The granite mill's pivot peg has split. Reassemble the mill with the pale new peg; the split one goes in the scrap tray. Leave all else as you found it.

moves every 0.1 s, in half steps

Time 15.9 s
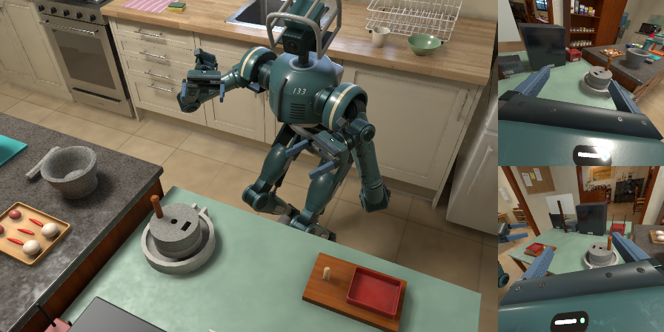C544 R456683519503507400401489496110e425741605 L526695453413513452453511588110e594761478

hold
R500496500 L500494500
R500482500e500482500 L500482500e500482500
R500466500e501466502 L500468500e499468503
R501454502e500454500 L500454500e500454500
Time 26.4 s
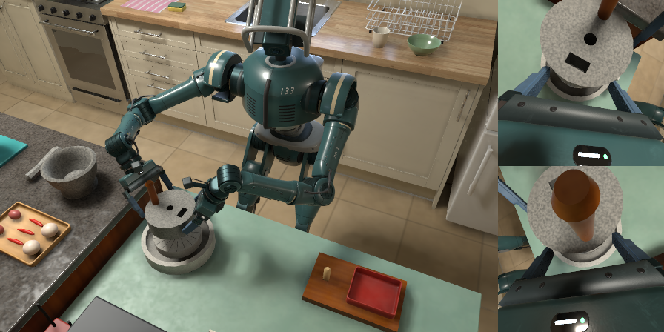C544 R421735454546579461434501425110e393712548 L447733441440580511517500599110e542726456

hold
hold
hold
R547478481 L482480518e492510510
R560476474 L494478510
R580474462 L514476497
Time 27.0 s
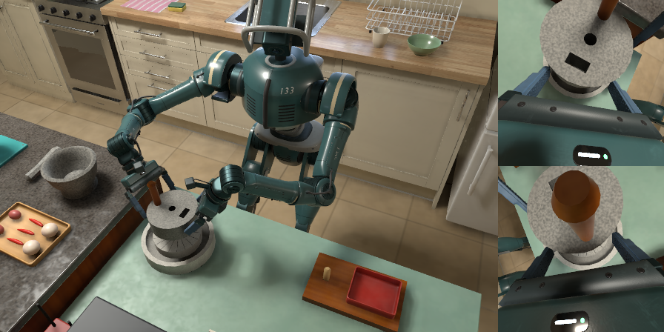C544 R424734452546579461434501425110e394712546 L450732439440580511517500598110e543727456

R598474451 L530476487
R612474442 L544478478
R621476438 L552482474
R627478435 L557484469e549514497
R629480434 L559488468e545516500
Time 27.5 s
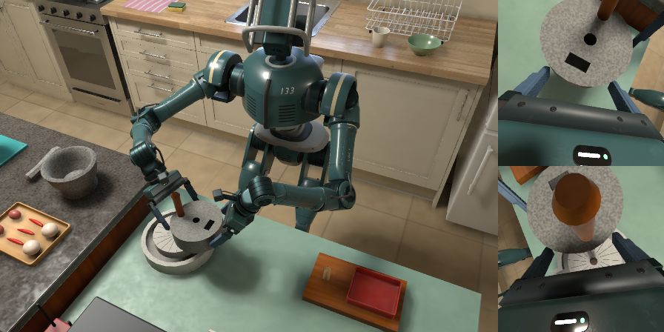C544 R445734439546580461434501425110e400713532 L471732426440579510517500599110e557728453

R631486434 L558494466
R629494436 L556504467
R626506439 L553516470
R619520445 L543528474
R607532449 L532542480
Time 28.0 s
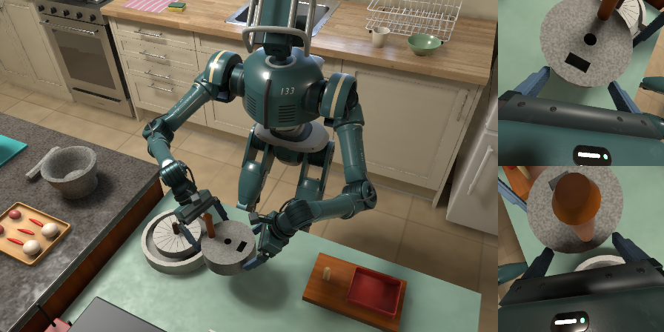C544 R467742425546580461434501425110e413714516 L493740412440579510517500599110e573730453

R597540458 L520550487
R581546468 L503556497e511534522
R568546474490498490500 L489556507e501534522
R557538481 L476548514e495530522
R552526484 L473540516
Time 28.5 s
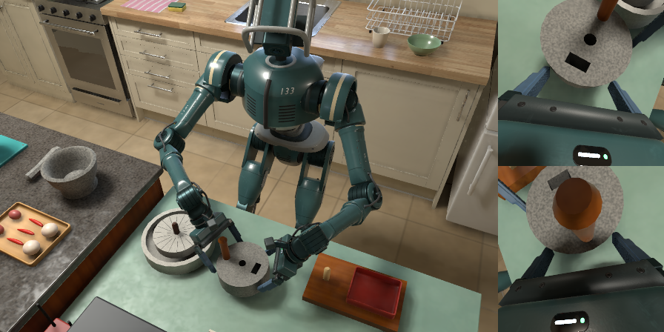C544 R475760420546580461434501425110e422721512 L500758408440579510517500599110e579735457

R546516488 L468530520
R542508488 L468522520
R535500490 L471512517
R525498494 L476504514
R510494500 L488494509
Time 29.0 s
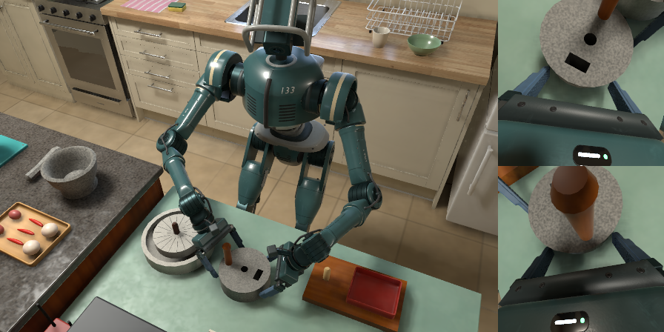C544 R475765420547578458435499424110e423725513 L501764407439578510517500599110e579738460

R494484508 L501482504
R477458517497498495500 L512454499
R461438527 L522422497
R451434536 L521404495
R440440542 L520394496e503466477
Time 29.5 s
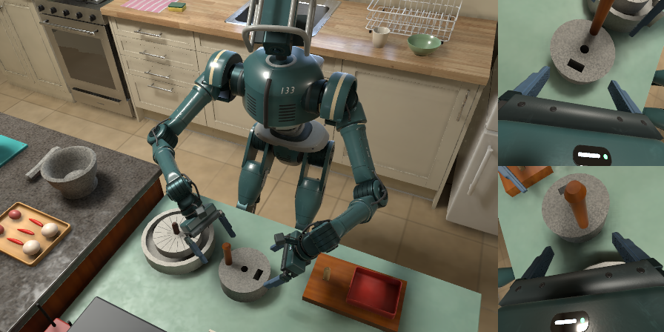C544 R467753427549576457435499424110e415722519 L505747407436576511518500598110e582733457

R426454552 L509394502500500502500
R415472560 L495406507500498502460
R412484563 L469428519500494502460
R410486565 L444448533500492502460
R408488566 L422468546500490502460
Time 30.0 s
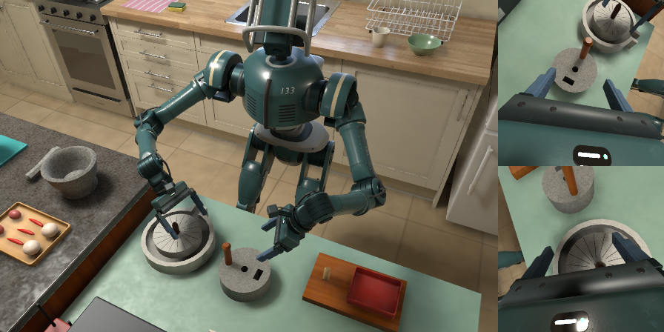C544 R444746443549576457435500424110e400719536 L497727412435575508513500599085e579727452

R408486564 L409480551501486504460e451514503
R408484564 L402488555499486506464e444518506
R408482566 L402492555499486504500e444514506
R410480565 L406504554499486504500e444514508
R412478563 L407516552499486504500e446520514
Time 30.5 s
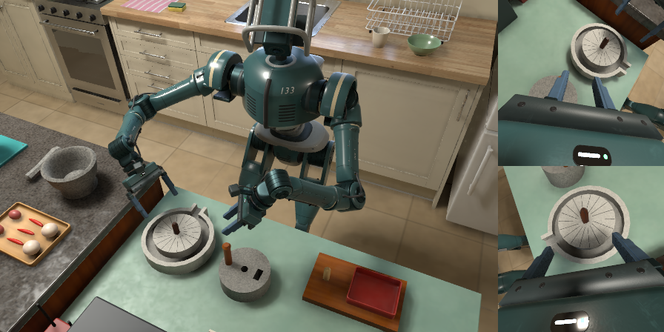C544 R421742459550576458435500424110e392715556 L474725425432573500501501600045e565730454

R410478563 L409530551501486504500e447524520
R412480563500500500500 L411540551501486504500e448526526
R426482554 L413544550499488504500e447528530
R442486542 L413546550499488504500
R463492525 L424540544499488504500
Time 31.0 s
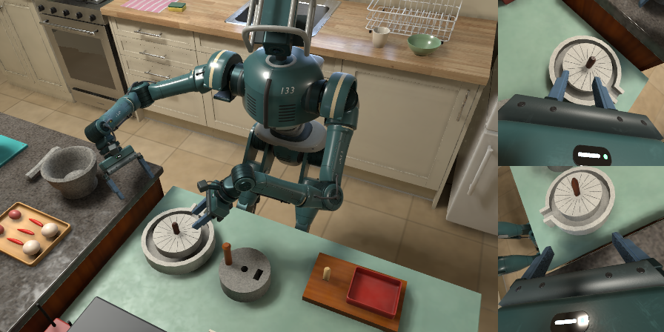C544 R399737475550576458435500424110e389709569 L447737440429570491487500599044e550737460

R480496513 L437532537499490504500
L458522524500494502500
R498500500 L478512513
L491504504500498500500
hold
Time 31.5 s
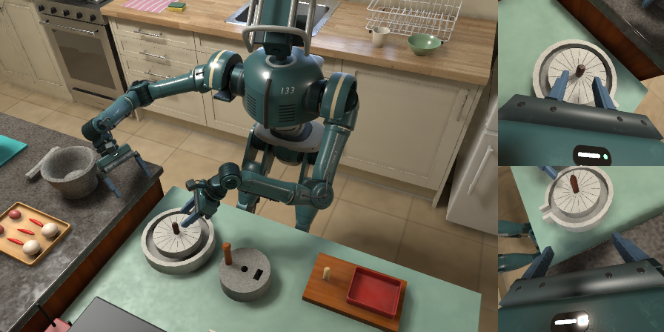C544 R397736476550576458435500424110e389709570 L439741445429569488483500599044e543739464

L500500500
hold
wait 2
L494506499500500500491
L485516497
L472528494
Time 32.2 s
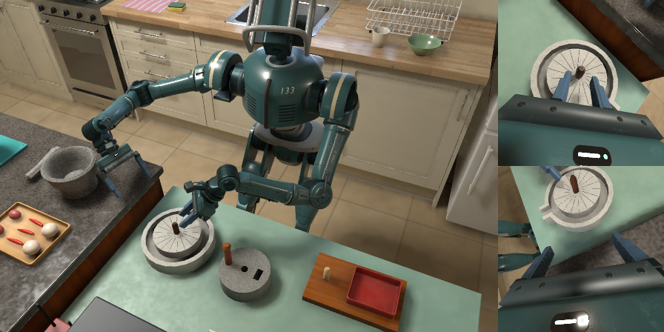C544 R397736475550576458435500424110e389709570 L437743444429569488483500599035e542739465

L463538492
L464536494
L470530496
L479520497
L489512496
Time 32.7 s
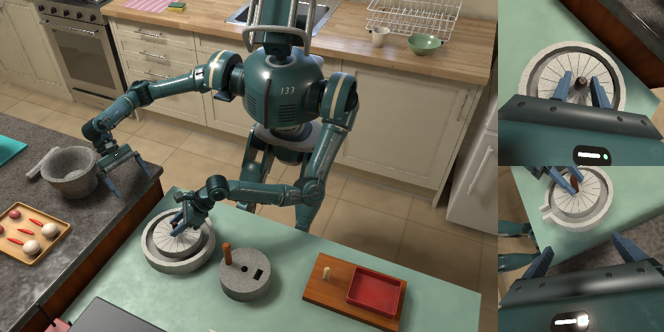C544 R397736475550576458435500424110e389709570 L429751443429569488483500599035e537738467

L496506499
hold
hold
L500500500500500500464
hold
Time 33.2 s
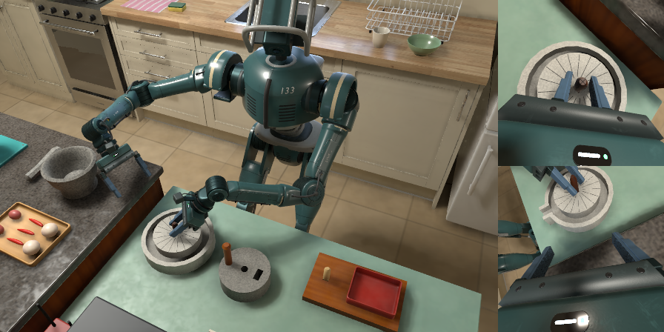C544 R397736475550576458435500424110e389709570 L429752443429569488483500599028e536739468

hold
hold
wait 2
L500498500
L500492500
L500486500
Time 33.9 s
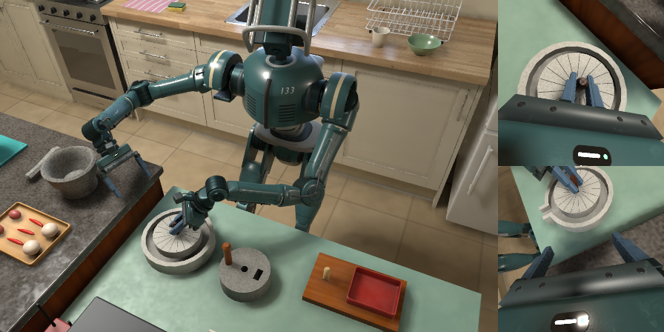C544 R397736475550576458435500424110e389709570 L429751443429569488483500599018e536738467

L500476500
L500464500
L506458499
L517458494500498500500e502492491
L538462485500492500500
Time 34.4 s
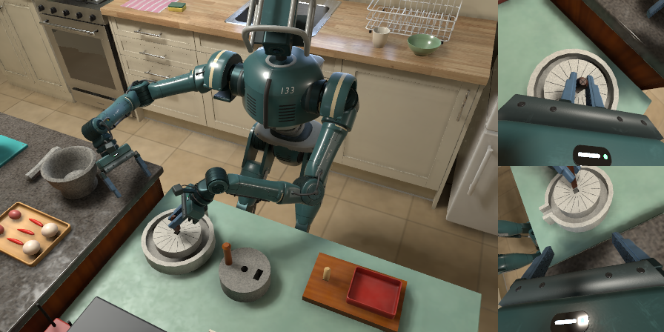C544 R397736476550576458435500424110e389709570 L431742442429569487482500598018e536735465

L560468476502488498500
L583474469503486497500
L597478466503484497500
L602480463503484495500e566510485
L600480463503484495500e563508488
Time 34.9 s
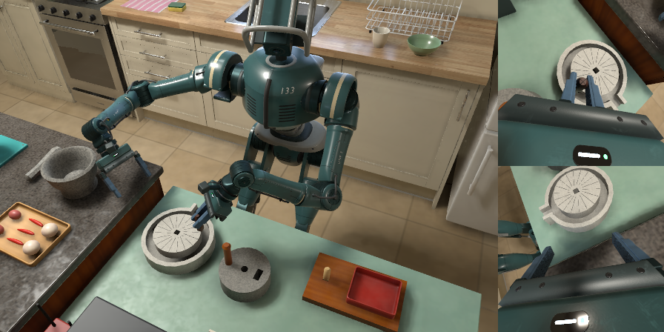C544 R397736475550576458435500424110e389709570 L453735434433571479469499595018e550737461

L603484465503482495500e567506489
L604490462501482496500e570506492
L606496462501482496500
L605500464503482495500
L606502462503482495500
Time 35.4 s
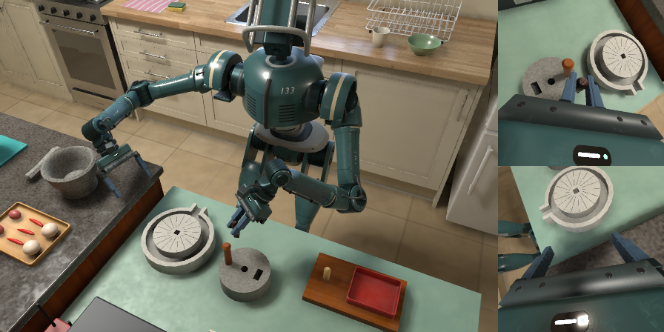C544 R397736475550576458435500424110e389709570 L478732426439573471455499590018e570739459

L604502462503482497500
L606502462503482497500e571500513
L607500464503482495500e569498515
L605500464503482495500e569494517
L604502462501482496500e570490519
